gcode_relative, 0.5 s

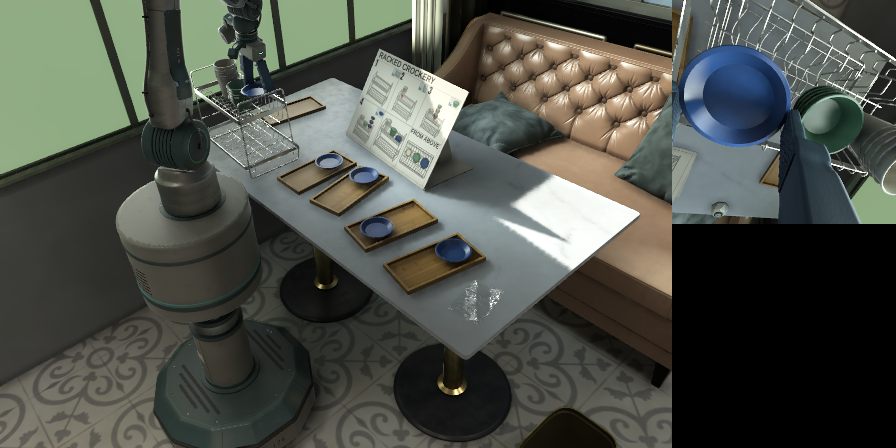R 395 259 999, -1 18 -98, -9 98 18, 86. Base. Camera -389 -1217 1717, 46 64 -62, 78 -63 -7

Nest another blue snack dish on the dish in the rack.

G91 G1 X-0.5 Y3.7 Z-54.6 A-0.7 B0.4 C0.0 S80.2
